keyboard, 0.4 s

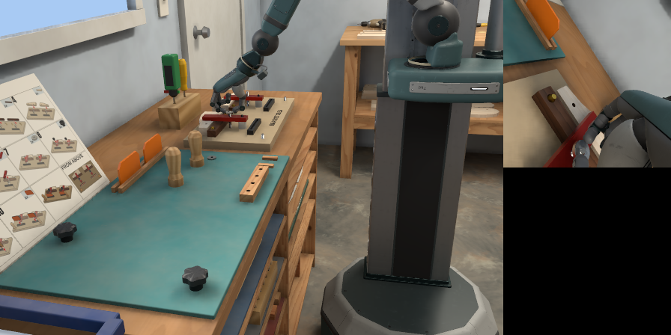R -84 415 1398, 0 99 14, -100 -1 2, 10, tips 17 26 107, 18 59 109, 6 45 65. Base. Camera 1284, -1 39 92, 100 3 0

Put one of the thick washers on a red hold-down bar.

> d1 f5 s1 l1 x10
